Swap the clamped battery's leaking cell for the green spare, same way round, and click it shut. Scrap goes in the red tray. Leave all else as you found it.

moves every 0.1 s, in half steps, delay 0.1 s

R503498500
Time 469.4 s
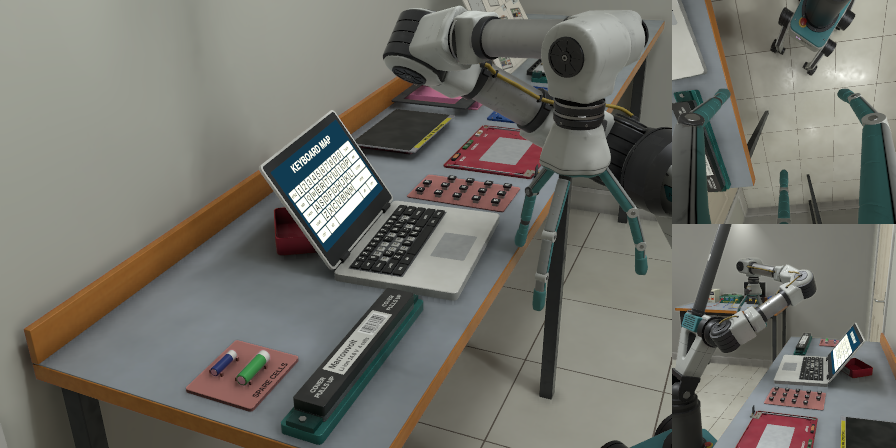C527 R567639485500600500543500410175t500404700i583548700m417548700e529582566

R504494499
R506482501e492512496
R507466499500500503500e494508492
R508450501e496504488
R508436501e503490495
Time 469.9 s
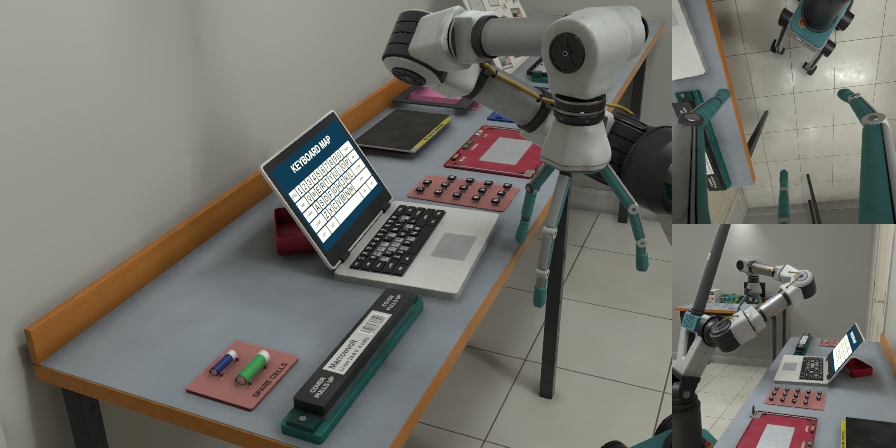C527 R567636485500600500543500410175t500404700i583548700m417548700e529582565

R506428501e509480498
R503428500e513470503
R503432500e515466506
R502434499e517464505
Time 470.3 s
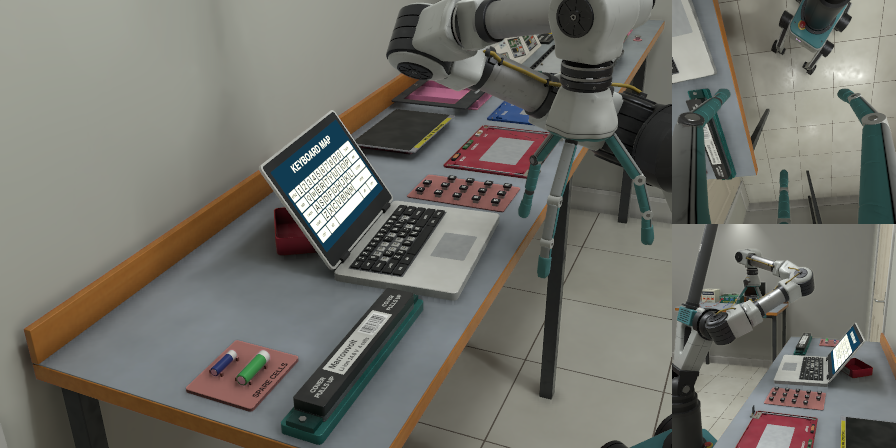C527 R568625485499600500543500410175t500404700i583548700m417548700e531577564

R503436497e517462505
R503438497e517462505
R502438499e517460505
R502444499e514466504
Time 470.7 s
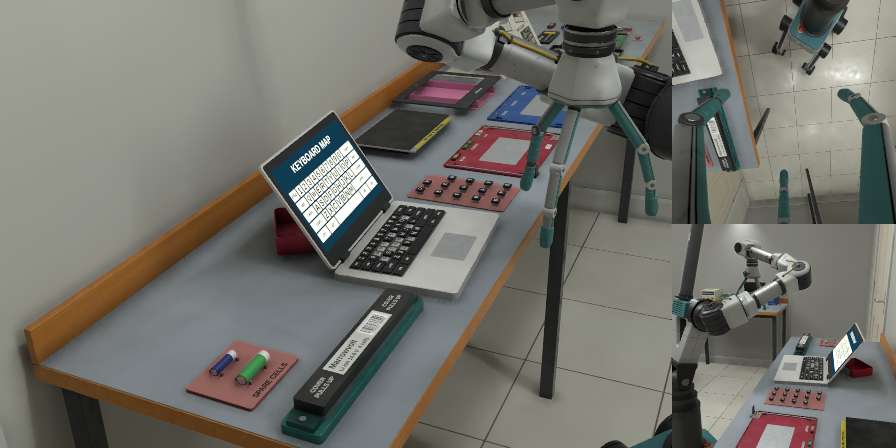C527 R568615485499600500543500410175t500404700i583548700m417548700e535571565

R502448499e512468505
R499446498e512466505
R502442499e514462507
R502440499e513464503
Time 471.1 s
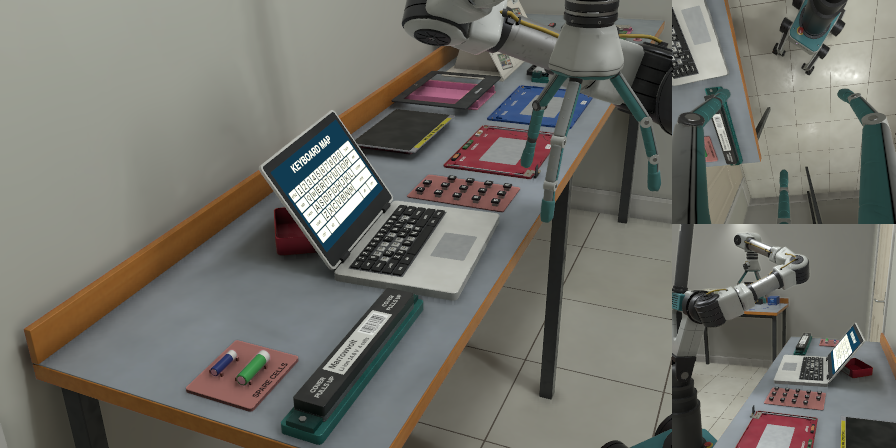C527 R568607485499600500543500410175t500404700i583548700m417548700e537564565

R500444497500500500500e511466501
R499452496e508472501
R499462496e506480498
R500478497e499498496
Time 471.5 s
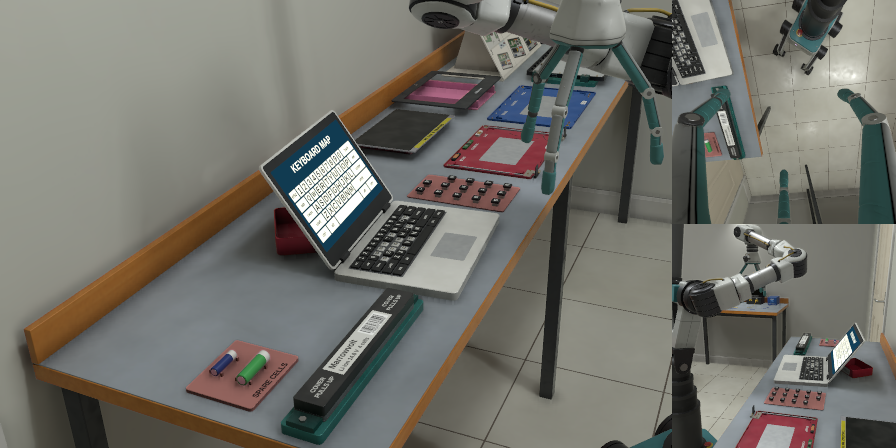C527 R567598485500600500543500410175t500404700i583548700m417548700e539559565

R500490497502500499500
hold
R502496499
hold
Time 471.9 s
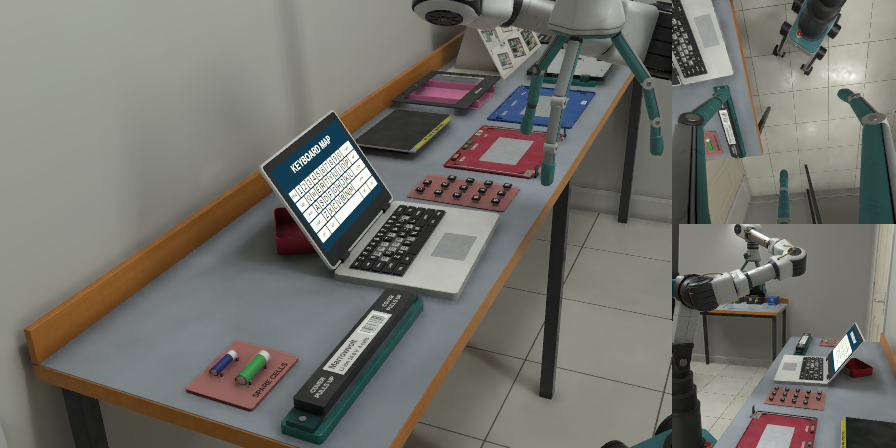C527 R567597485500600501543500410175t500404700i583548700m417548700e539560564

hold
hold
B502500500
B512500500
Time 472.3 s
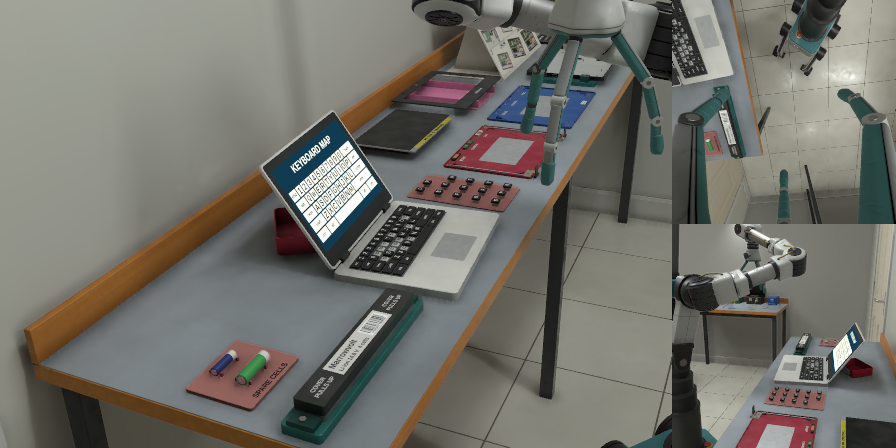C527 R567597485500600500543500410175t500404700i583548700m417548700e539560564

B528500500
B543500500
B551500501
B551500501
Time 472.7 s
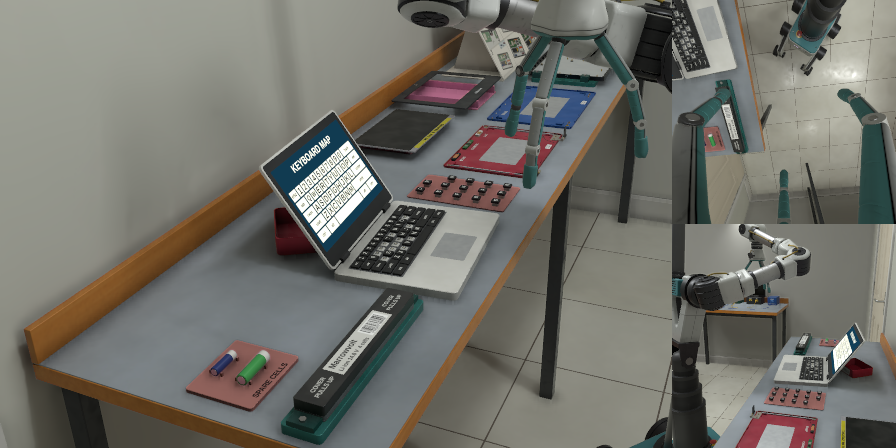C527 R556597480500600500543500410175t500404700i583548700m417548700e525560557

B544500501
B529500500
hold
hold
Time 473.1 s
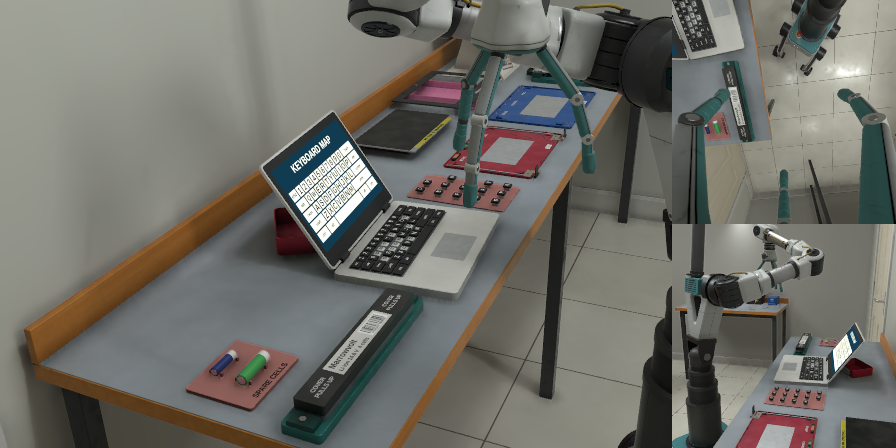C527 R541597472501600501543500410175t500404700i583548700m417548700e514560551

hold
hold
hold
hold
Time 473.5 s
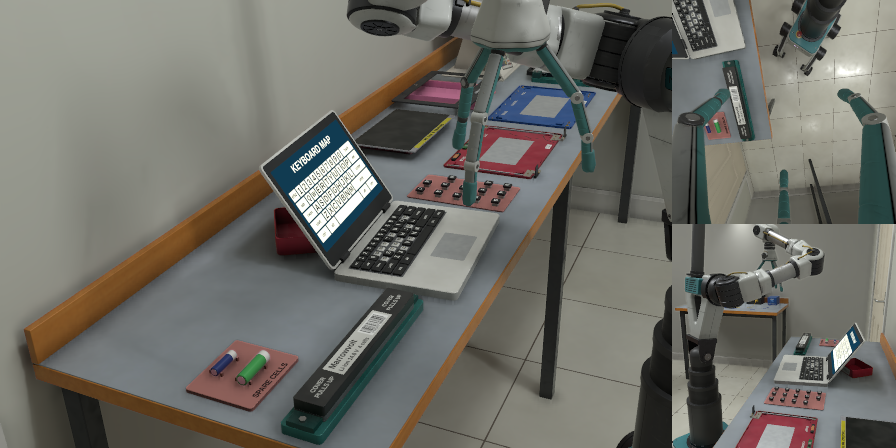C527 R542597473500600500544500410175t500404700i583548700m417548700e514560552

hold
R496508501500496500500t500504500i497498500m503498500e497502513
R485520504500494500500t500509500i492495500m508495500e492504522
R470540511500486500500t500512500i490494500m510494500e494502543
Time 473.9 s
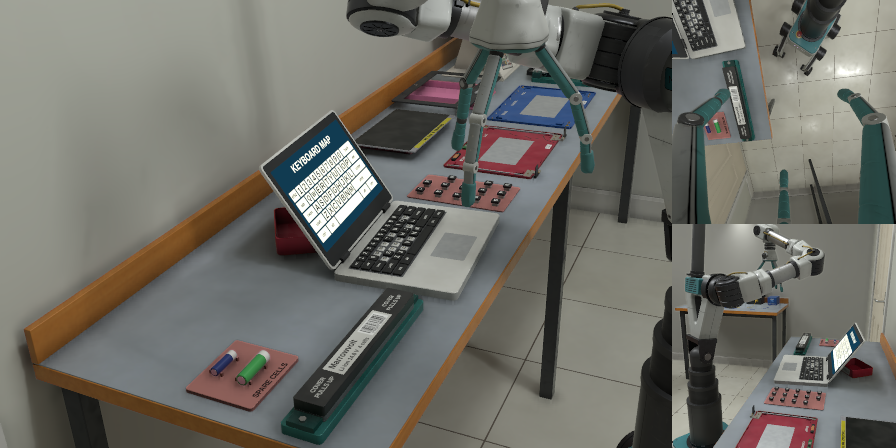C527 R542597473500600500544500410173t500407700i581546700m419546700e514560553

R456558518500480500500t500511500i490495500m510495500e493500558
R439576524500472500500t500511500i490495500m510495500e495492573
R428590528498468501500t500511500i491495500m509495500e495498579
R419598530498464501500t500511500i491494500m509494500e491516574
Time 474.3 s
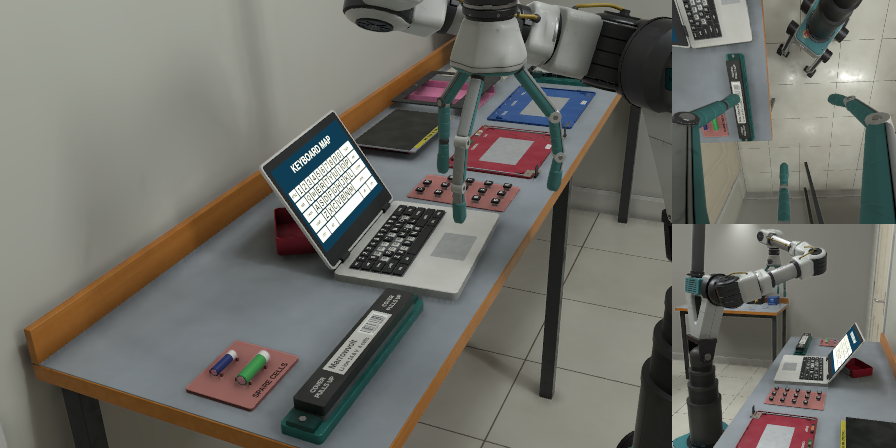C527 R535606476501600501554500416141t500423700i567539700m433539700e513559562

R417602534498464501500t500511500i491494500m509494500
R416604533498464501500t500511500i490494500m510494500
R416606533500464503500t500504500i495497500m505497500
R417606531500464503500t500516499i479488499m521488499
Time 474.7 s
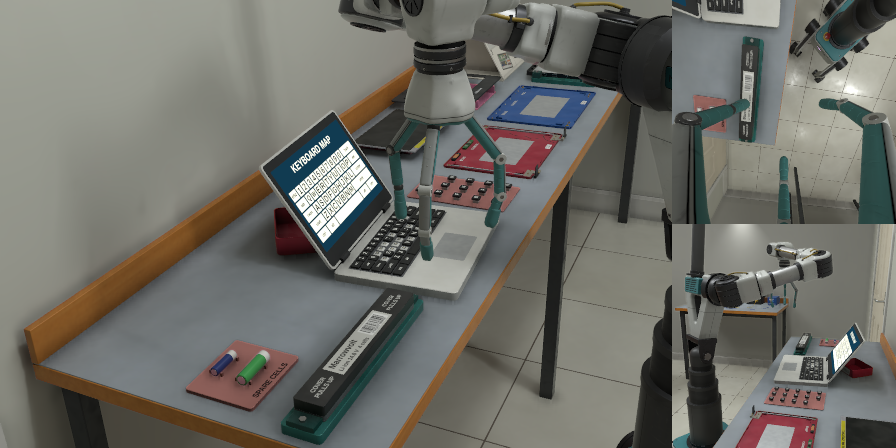C527 R521623481501600500569499428112t500438700i555531700m445531700e511567571

R418604533501462502500t500501500i499500500m501500500
R422600530500462500500t500498500i503502500m497502500e493564542
R426596529498462501500
R439590524500470503500
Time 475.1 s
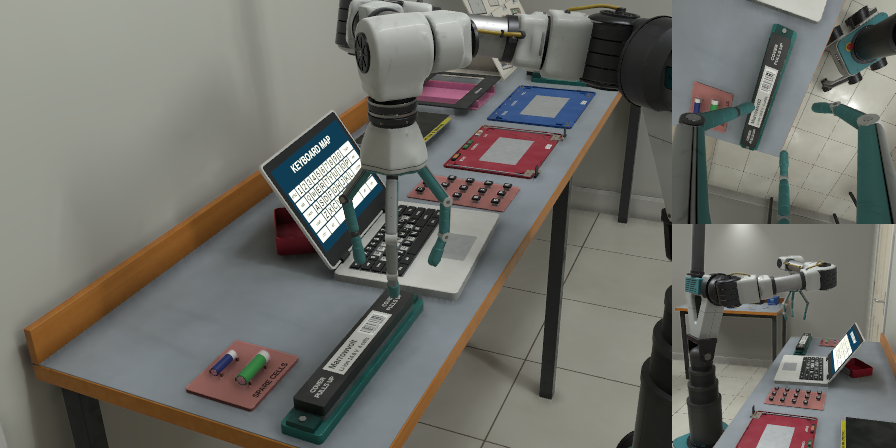C527 R508639486501600500582499443105t500440700i551529700m449529700e509577578

R453584518500480503500
R472570510
R485552504
R496532501
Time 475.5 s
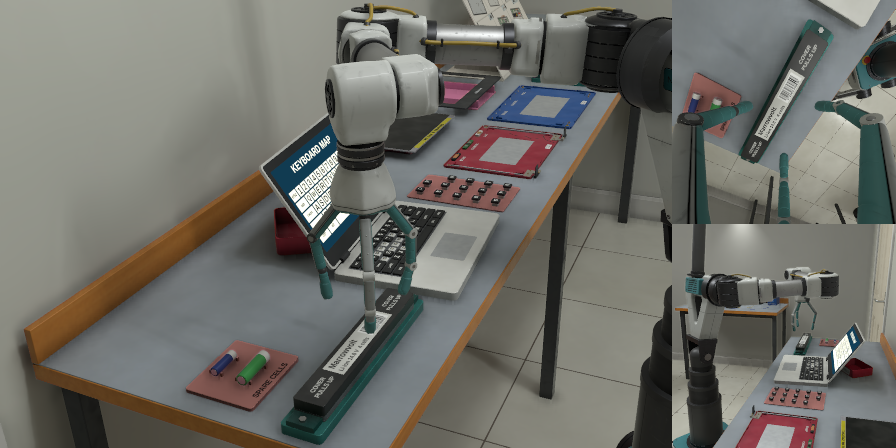C527 R500652489500600500588500453107t500440700i552530700m448530700e509584580

hold
hold
hold
hold
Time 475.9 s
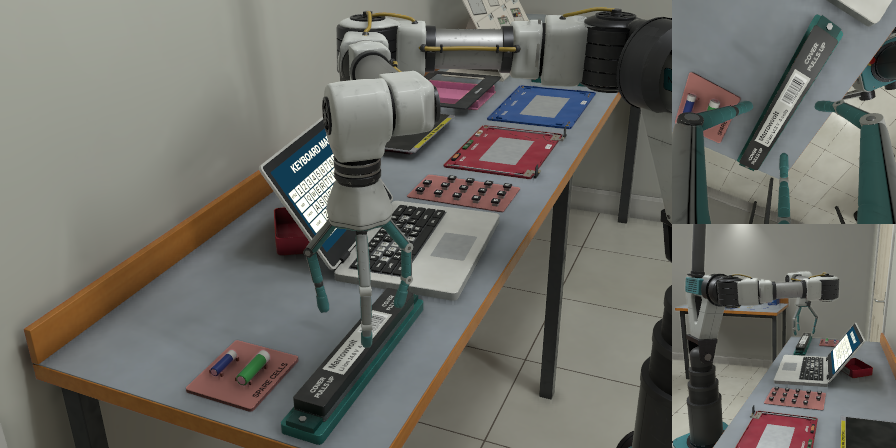C527 R500656489500600500588500453107t500440700i552530700m448530700e509585580

hold
hold
R504496499
R504494499
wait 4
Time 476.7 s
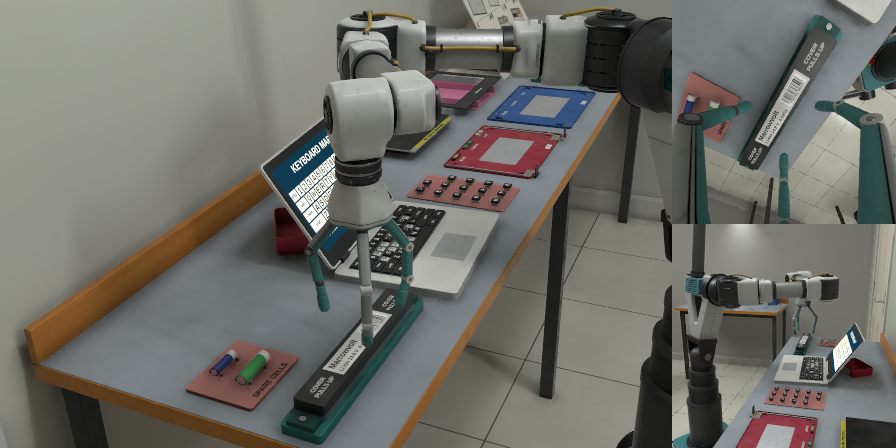C527 R500655489500600500588500453107t500440700i552530700m448530700e509585580

R504510499t500505500i496497500m504497500
R504526499t500511500i491495500m509495500
R507550499500498500500t500512500i490494500m510494500
R506566501t500512500i490494500m510494500e500530500
R506566501t500512500i490494500m510494500
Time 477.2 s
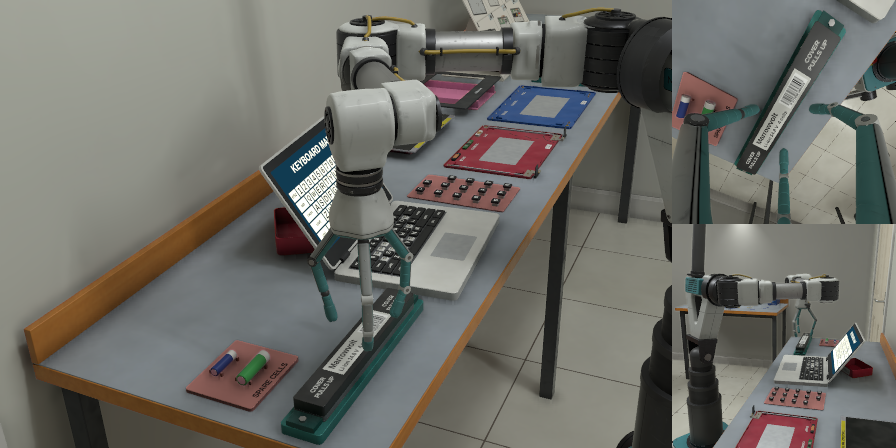C527 R500661489500600500589500453081t500454700i541523700m459523700e509588580

R506554501t500512500i489494500m511494500
R504532499t500512500i489494500m511494500
Rt500501500i495497500m505497500
Rt500511497i490494497m510494497
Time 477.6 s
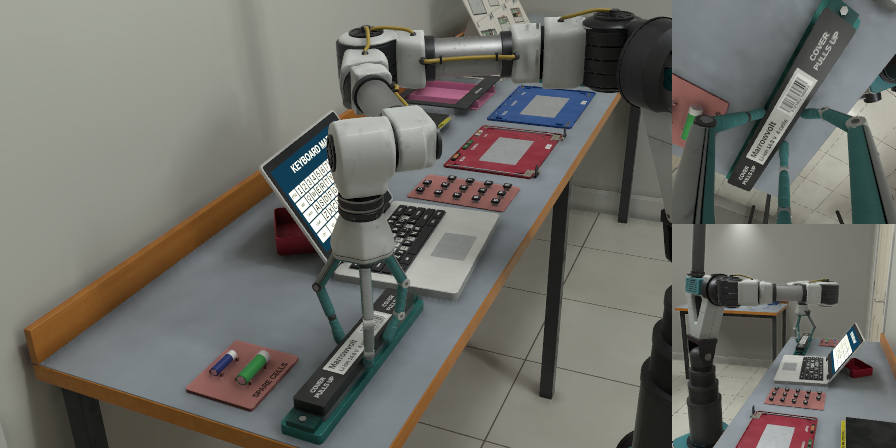C527 R500668489500600500589500454058t500461700i529517700m471517700e509591580

Rt500525493i475485491m525485491
Rt500539488i462477484m538477484
Rt500540487i472477487m528477487
Ri487476492m513476492
